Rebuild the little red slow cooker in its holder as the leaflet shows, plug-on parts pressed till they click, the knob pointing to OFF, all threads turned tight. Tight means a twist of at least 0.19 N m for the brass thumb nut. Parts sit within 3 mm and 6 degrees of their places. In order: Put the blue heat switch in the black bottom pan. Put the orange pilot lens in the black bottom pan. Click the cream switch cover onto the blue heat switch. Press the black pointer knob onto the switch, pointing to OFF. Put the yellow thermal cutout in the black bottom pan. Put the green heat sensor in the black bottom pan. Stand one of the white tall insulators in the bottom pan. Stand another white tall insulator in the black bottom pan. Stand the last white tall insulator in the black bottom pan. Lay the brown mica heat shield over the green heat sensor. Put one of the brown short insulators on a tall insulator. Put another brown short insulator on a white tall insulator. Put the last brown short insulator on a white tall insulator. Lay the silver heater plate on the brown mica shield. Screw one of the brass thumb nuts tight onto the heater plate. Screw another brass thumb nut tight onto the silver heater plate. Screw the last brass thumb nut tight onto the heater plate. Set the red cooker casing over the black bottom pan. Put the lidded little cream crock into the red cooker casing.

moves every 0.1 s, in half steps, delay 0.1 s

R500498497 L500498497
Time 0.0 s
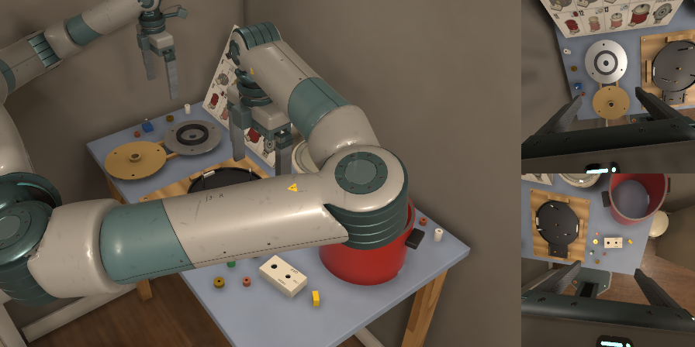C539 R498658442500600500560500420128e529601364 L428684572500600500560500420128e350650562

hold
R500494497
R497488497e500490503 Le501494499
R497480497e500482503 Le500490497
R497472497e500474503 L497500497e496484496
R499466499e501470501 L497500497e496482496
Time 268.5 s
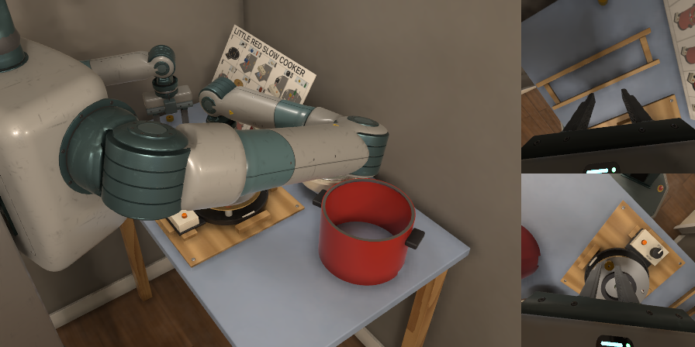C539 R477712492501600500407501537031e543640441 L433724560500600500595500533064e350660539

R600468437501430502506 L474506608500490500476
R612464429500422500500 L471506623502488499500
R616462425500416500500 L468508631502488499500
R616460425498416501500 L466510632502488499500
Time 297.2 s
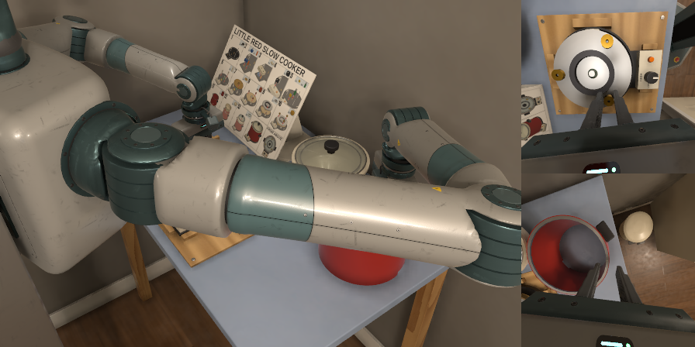C539 R563696439500600500517500402037e567609357 L459718517501600499419500441024e380635550

L488500520506656504500
L493500522505656502500
L497502521505656502500
L503502523506656499500e523456506
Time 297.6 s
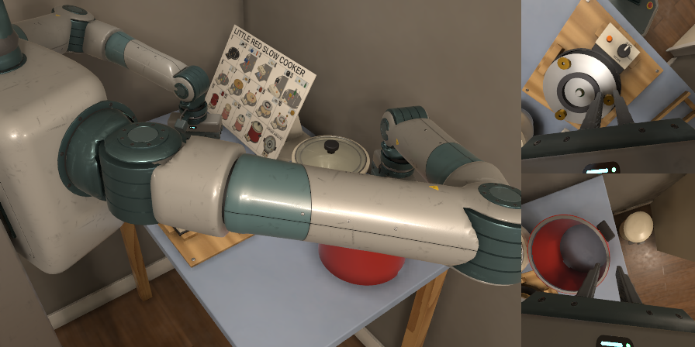C539 R563696439500600500517500402037e567609357 L457718517499600498402500519025e381630552

L506502521505656497500
L507502519505656497500
L511502517504642495500
L515502512504564495500
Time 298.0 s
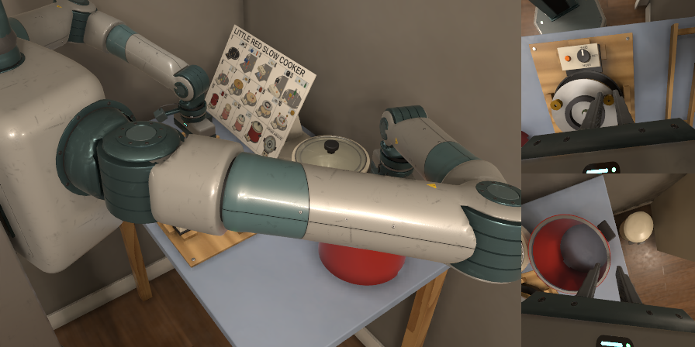C539 R563696440500600500518500402037e567609358 L455718518497600499447499585025e384623553

L518502509504476494510
L519502506504402494508
L520500508505366493500e489530497
L504502503504350495500e487532496
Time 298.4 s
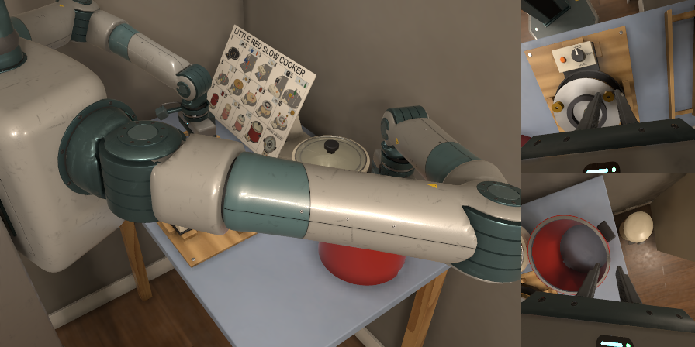C539 R563696440500600500517500402037e567609357 L457718519498600500441499581033e385623553

L499502503505346497500
L496502502504344498500
L496502500502346499500
L496502502502346499500
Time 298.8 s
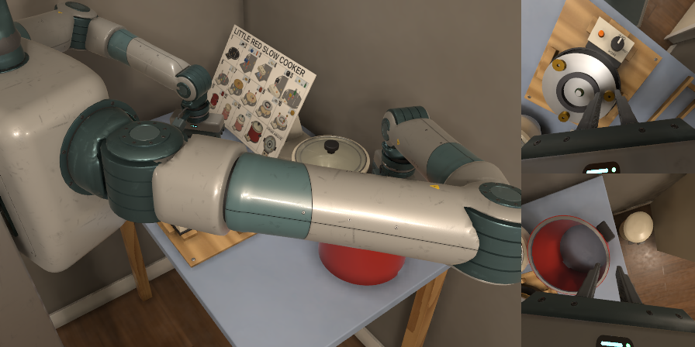C539 R563696440500600500517500402037e567609357 L458718519499600500401499512033e383628552

L496502502502346499500e491538491
L496502502502344499500
L496500502502344499500
L497500499502344499500
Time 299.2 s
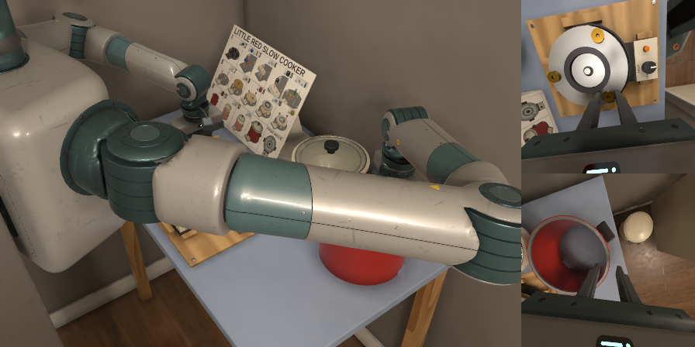C539 R563696440500600500517500402037e567609357 L458718520500600501424500435033e381634551

L497498499502346499500
L497498499502346499500e493540486
L499498498502346499500
L497498499502346499500
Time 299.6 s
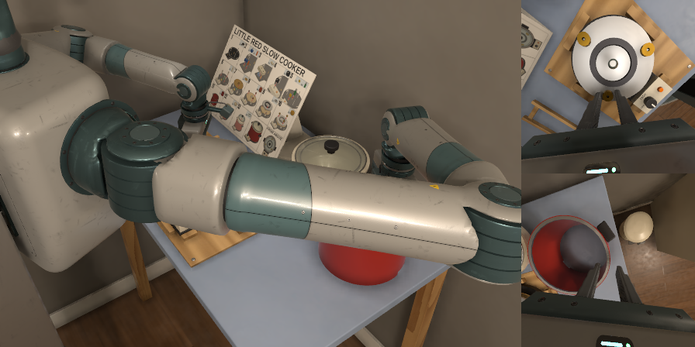C539 R563696440500600500517500402037e567609357 L458718520499600501497501400033e379641549

L497500499501346497500e494542483
L498500501501344497500
L506500508503344496500
L513498512503342496500
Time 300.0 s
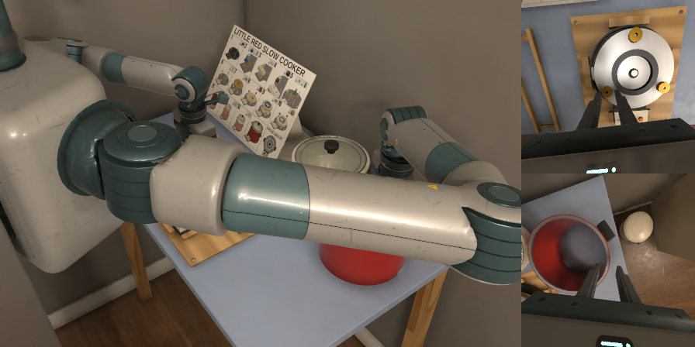C539 R562696439500600500517500402037e567609357 L455718518498600500571501429032e377647546

L515498512504342495500e499544476
L514498515507340496500e499544476
L514498522509354495500
L512498532509426495500
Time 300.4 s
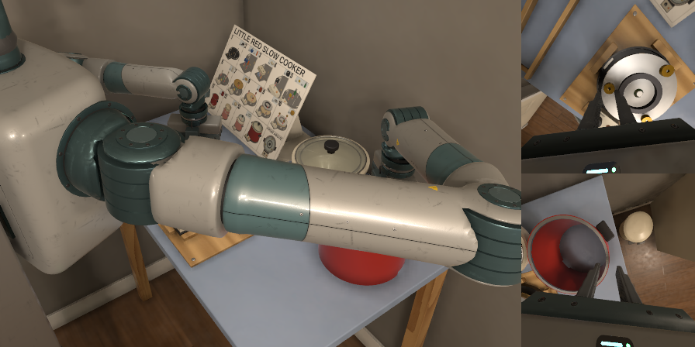C539 R563696439500600500517500402037e567609357 L456718515497600497600503502030e377655542

L504506525505514497487
L498502505504586498500
L496502500502622499500e505458522
L499502498502636499500
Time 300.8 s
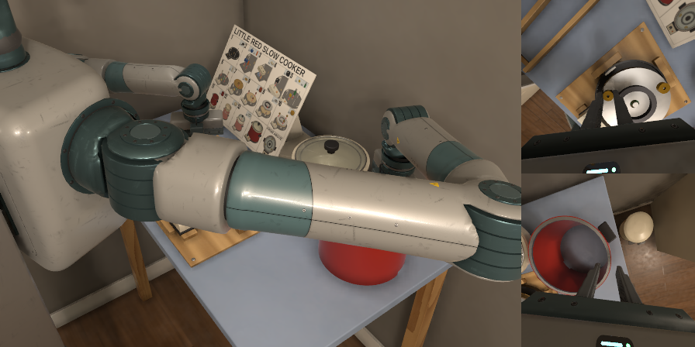C539 R563696440500600500518500402037e567609357 L457718520499600500600501501024e376655542

L499502498500642500500
L498502496498644501496
L498502496498646501500
L498502496498646501500
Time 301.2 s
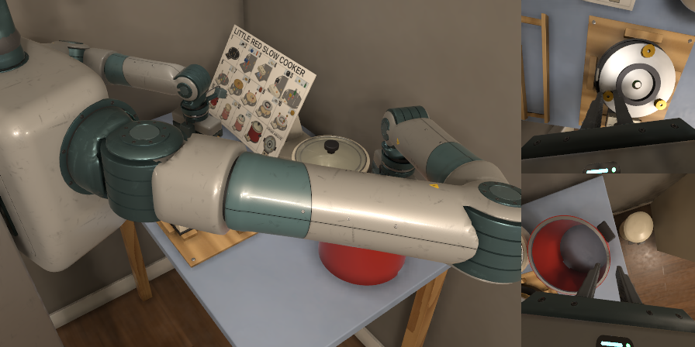C539 R563696440500600500517500402037e567609357 L458718520500600501574501433024e377649546

L497502495498644501500e513458516
L495502496499644503500
L495502496499644503500
L496502497499644503500
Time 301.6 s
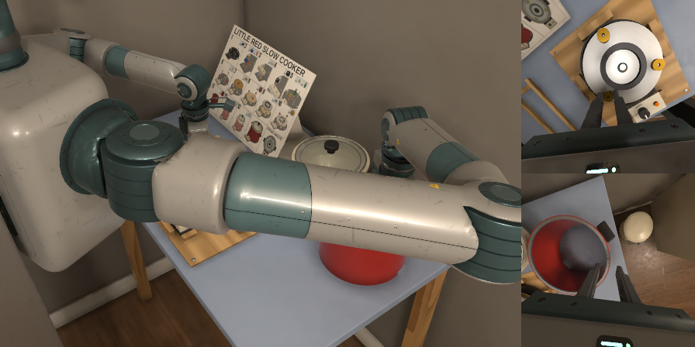C539 R563696440500600500517500402037e567609357 L458718520500600501507501400024e378642548

L496500497498644501500
L496500497498644501500e513460512
L495500498498630501500
L496502500500556500500
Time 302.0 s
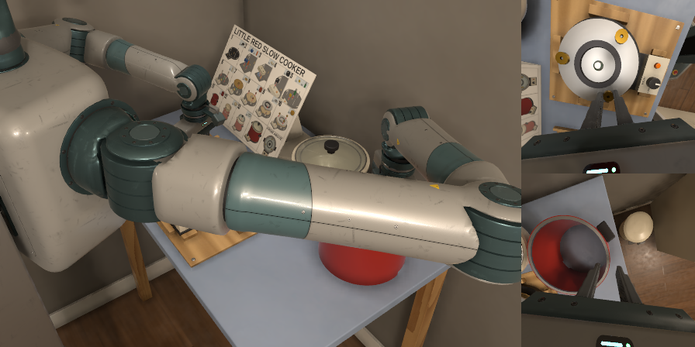C539 R563696440500600500517500402037e567609357 L458718520499600501435500424024e380637550

L496504500500468500510
L497506499500398500506
L497508499500364500500
L497506499502352499500e495540487
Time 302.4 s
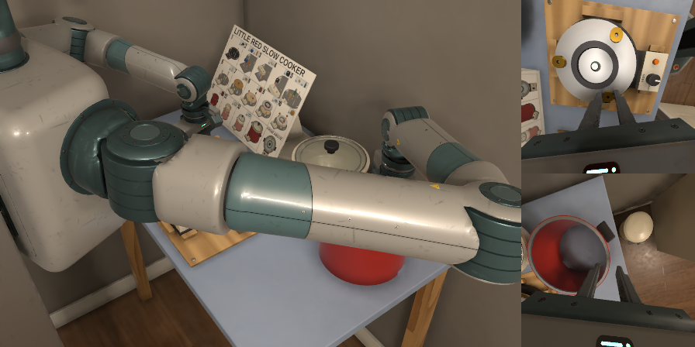C539 R563696440500600500517500402037e567609357 L458718519499600501444500417030e380636550

L498504501502362499500
L498502501502438499500
L497500499500526500490
L497500499500600500500
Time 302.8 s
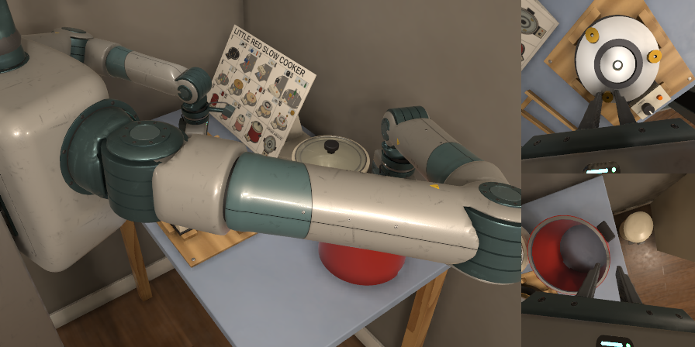C539 R563696440500600500517500402037e567609357 L458719520499600501500501400024e379642548

L497498499498636501500
L497498499498648501500e514456513
L497498499498644501500
L497498499500608500500
